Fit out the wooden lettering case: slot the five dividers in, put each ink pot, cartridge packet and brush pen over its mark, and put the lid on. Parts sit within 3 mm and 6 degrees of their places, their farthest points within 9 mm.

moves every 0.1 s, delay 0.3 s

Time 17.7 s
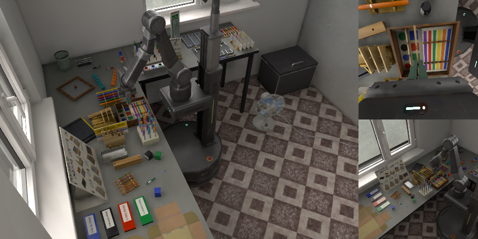C547 R414856619500600500593500537003e460719628

hold
hold
R500505500
R500510500
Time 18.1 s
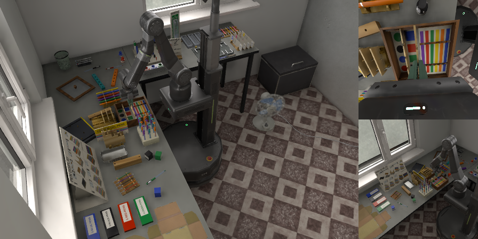C547 R414859619500600500593500536003e459720627

R500513501
R500514501
R501519500
R501523500
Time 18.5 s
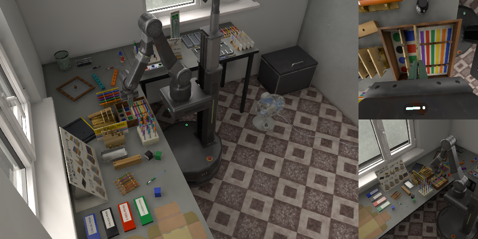C547 R414863619500600500593500536003e455721625

R500522500
R500519500
R501515500
R501510500
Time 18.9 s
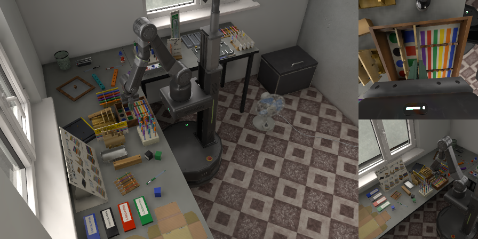C547 R414871619500600500593500536003e448726620

R501508500
hold
hold
R501504500
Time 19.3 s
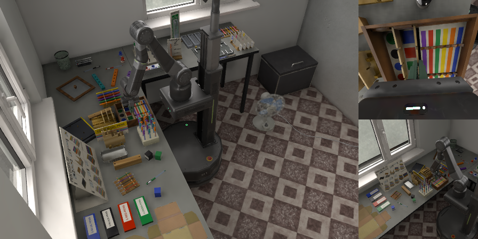C547 R414874619499600500593501536003e445728618

R501500500500500499511
hold
R501499500500500500500
hold
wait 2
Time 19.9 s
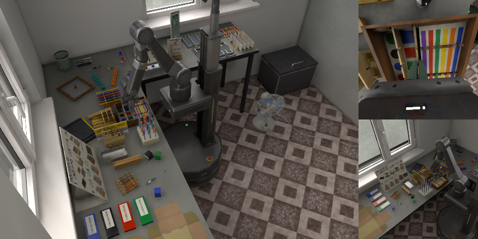C547 R414874619500600500593500536003e445728618

hold
hold
R500491501
R498480500
R489470494
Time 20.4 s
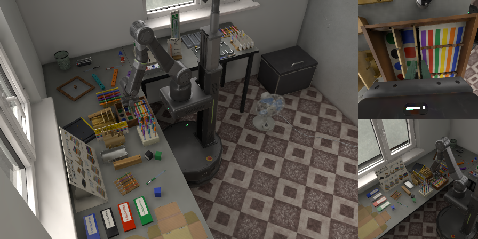C547 R414874619500600500593500536014e445728618

R477466488
R465471483
R457478480
R454485478
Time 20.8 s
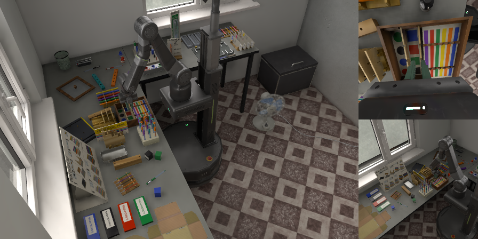C547 R409862616500600500593500536014e453723624

R456491479
R468502484
R482511491
R493511496
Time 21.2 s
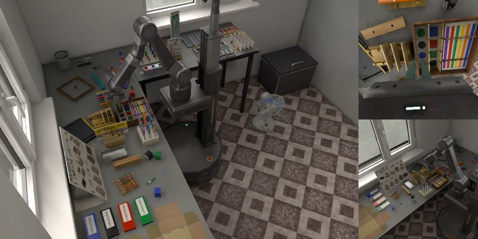C547 R390855607500600500593500536014e448726622

R499507499
R501503500
R501501501
hold
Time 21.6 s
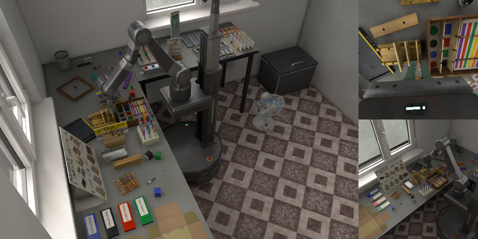C547 R385859605500600500593500536014e442729619

hold
R501505500
R501510500
R501513501
R501512501
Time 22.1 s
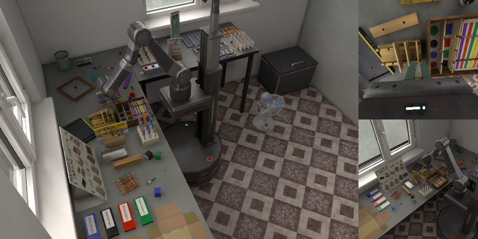C547 R385860605500600500593500536014e442730618

R501510501
R501507500
hold
hold
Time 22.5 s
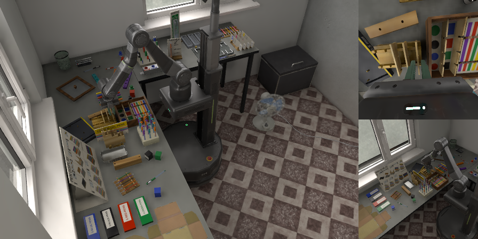C547 R385865605500600500593500536014e438732617

R500499500500499500486
hold
hold
hold
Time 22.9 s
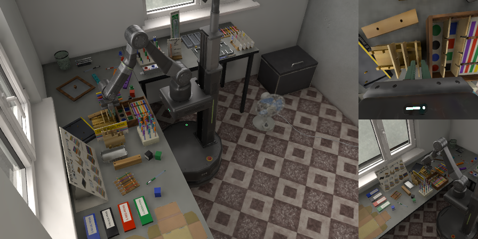C547 R385867605500600500593500536014e438733616

hold
hold
R501491501
R502481501
R505477501500494500500
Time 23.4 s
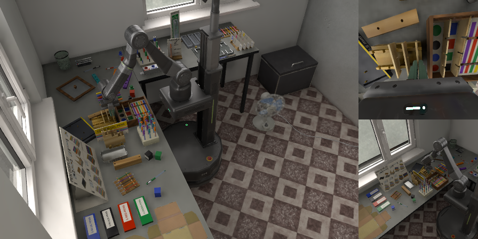C547 R385867605500600500593500537003e438733616

R508479500500487500500
R510485500500483500500
R511490501500481500500
R512494501500481500500
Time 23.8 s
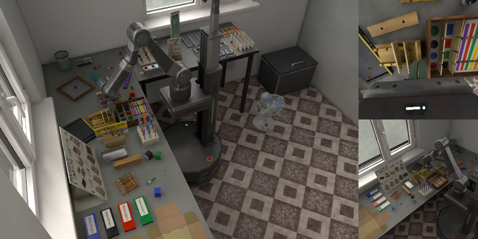C547 R386860605500600500591500542003e444728619

R512495501500481500500
R512497501500481500500
R512497501500482500500
R512497501500482500500
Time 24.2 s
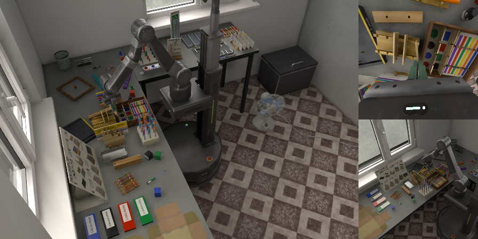C547 R391856605500600500576500565003e448725621

R511497501500481500500
R512498501500481500500
R512498501500481500500
R512498501500481500500
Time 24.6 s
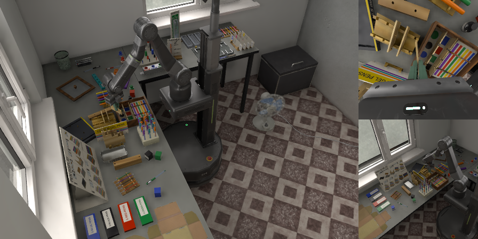C547 R396855605500600500555500584003e452724621

R511499501500481500500
R511499501500482500500
R512499501500482500500
R512499500500481500500
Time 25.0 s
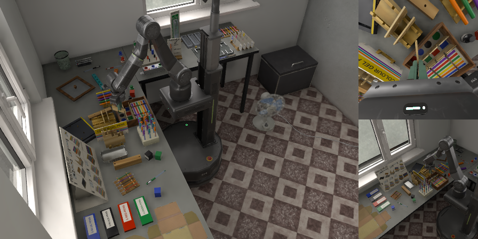C547 R400854605499600500529500596003e455722622

R512500501500481500500
R511501501500481500500
R511502501500482500500
R511504501500482500500
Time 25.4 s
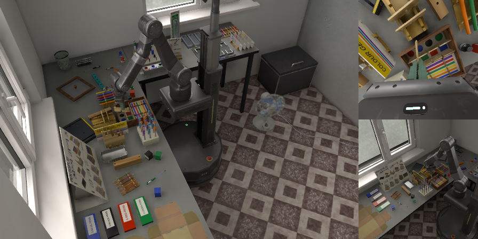C547 R405854605499600500501500600003e458721623

R511506501500483500500
R509509501500487499500
R505511500500492500500
R503510500500496500500
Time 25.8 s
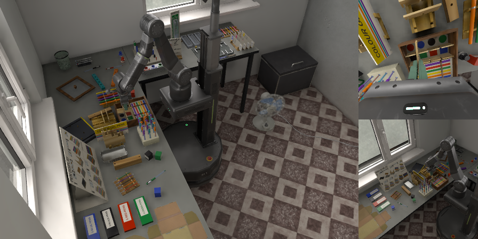C547 R410855606499600500474500596003e459720622

R502507500
R501503501
R500501501
hold
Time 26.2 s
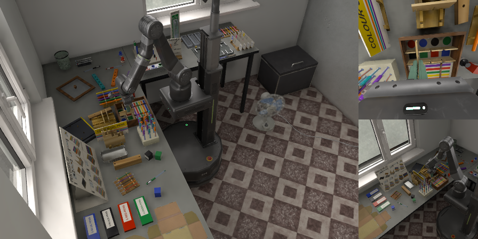C547 R412860606500600500463500593003e457722620

hold
R500505500
R500512500
R501515500
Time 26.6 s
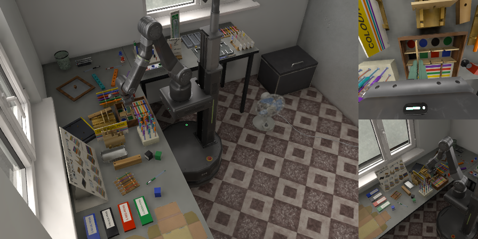C547 R412860606500600500463500593003e457722620

R501514501
R501513501
R500513501
R501515500
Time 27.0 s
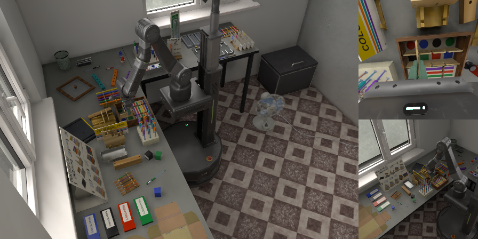C547 R412866606500600500463500593003e452725616

R501516500
R501514501
R501512501
R501510501
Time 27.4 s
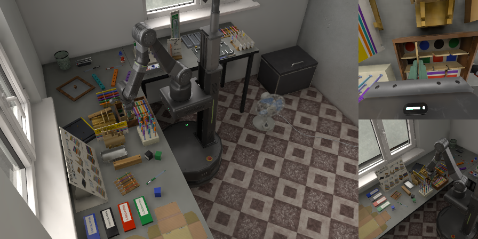C547 R411872606500600500464500593003e448729613

R500507501
R500508501
hold
hold
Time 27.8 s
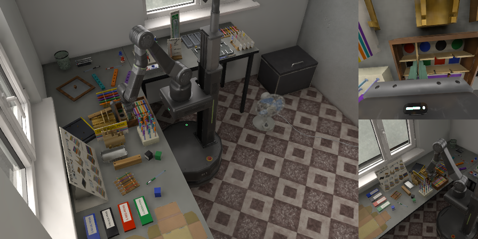C547 R411875606500600500463500593003e445730611

R501504501
R501500501500501500511
hold
R501500501500500500500
hold
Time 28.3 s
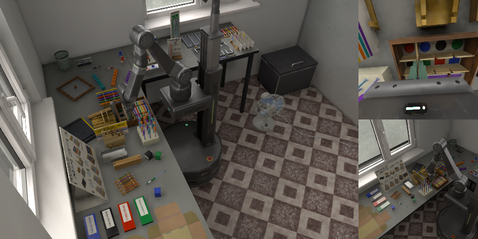C547 R411875606500600500464500593003e446730611

R500499500
hold
hold
hold
R501490500
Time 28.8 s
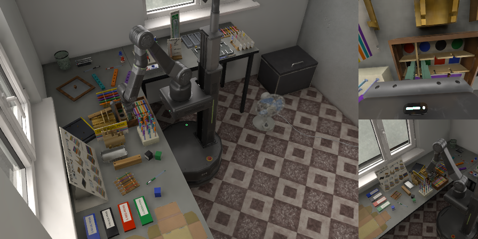C547 R411875606500600500464500593014e445730611

R500480500500501500500
R496474500500506500500
R492474500500512500500
R488479499500516500500
R487486499500518500500
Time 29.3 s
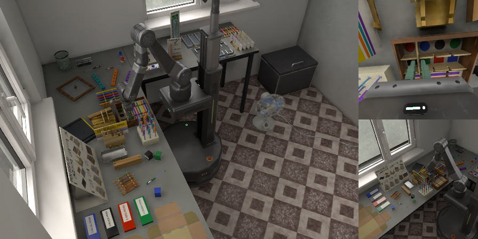C547 R411870606500600500465500594014e450726615

R486491499500519500500
R487493499500519500500
R487494499500519500500
R486494499500519500500
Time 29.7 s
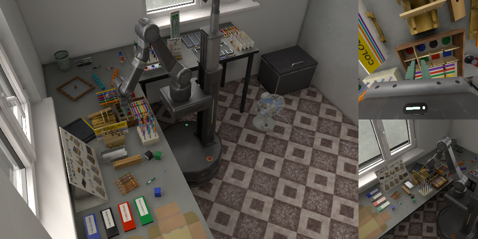C547 R406862605500600500489500599014e452724619

R486494499500519500500
R487495498500518500500
R487495498500518501500
R487495499500519501500
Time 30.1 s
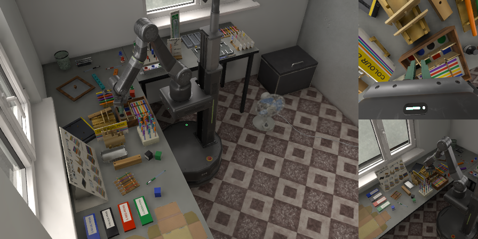C547 R400859605500600500517500598014e451725620

R486495499500519500500
R486496499500519500500
R487496499500519500500
R487496499500519500500
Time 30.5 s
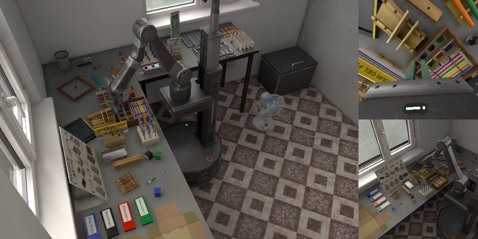C547 R394857604500600500544500590014e448726620

R487496498500519500500
R487497498500518500500
R487498499500518500500
R486498499500519501500
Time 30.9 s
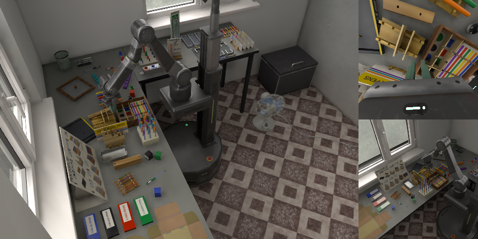C547 R388856603500600500568499574014e446727619

R487500499500519501500
R489502499499517500500
R491507499499513500500
R494511500500508500500
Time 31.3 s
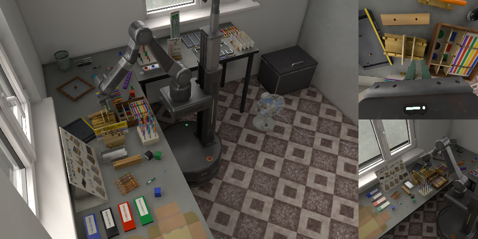C547 R382855602500600500585500552014e442729619

R498510500500504500500
R500506500
R501502501500500501500
hold
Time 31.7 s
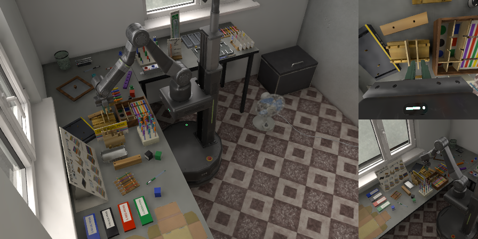C547 R378859602501600500593499537014e438732618

hold
hold
R501505500
R501510500
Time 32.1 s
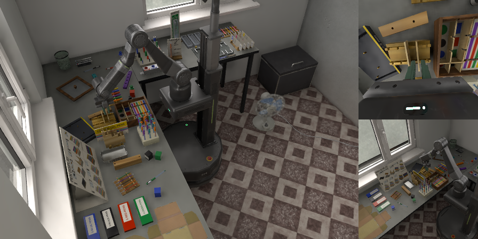C547 R378860602500600500593500536014e438732617

R501513500
R501513501
R501510501
R500506501
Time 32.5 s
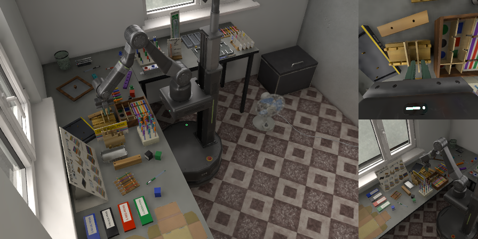C547 R378863602500600500593500536014e436734616

R500503500
hold
hold
R501499501500500500486
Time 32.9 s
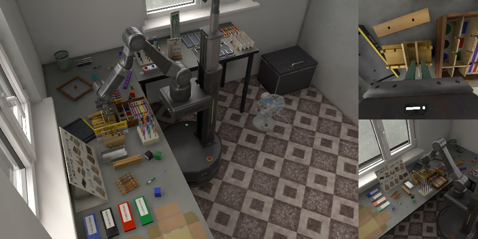C547 R378867602500600500593500536014e434736615

hold
hold
hold
hold
hold
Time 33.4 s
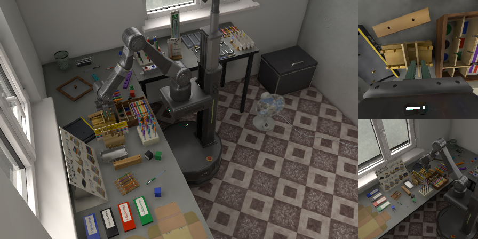C547 R378867602500600500593500536003e434736615

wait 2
R501490500
R502481500500499500500
R505477502500493500500
R509479505500487500500
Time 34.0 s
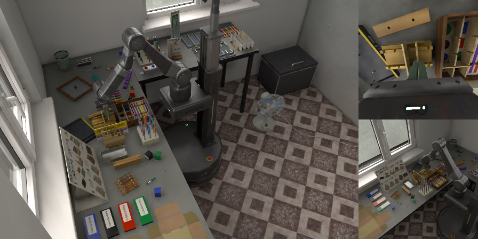C547 R378866602500600500593500536003e435735616

R511485506500483500500
R512491506500482500500
R513494506500482500500
R513495506500481500500
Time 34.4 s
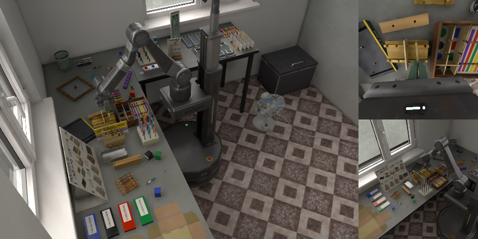C547 R381857604500600500586500551003e441730619

R513496506500481500500
R513497506500481500500
R513497506500481500500
R513497506500482500500
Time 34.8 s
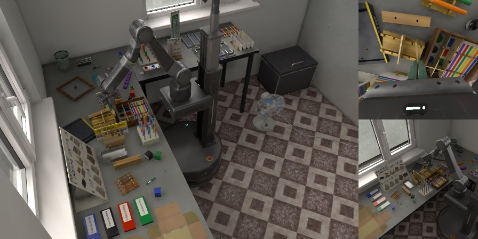C547 R386855606500600500568500573003e445727621

R513498507500482500500
R513498507500481500500
R513498506500481500500
R513499506500481500500
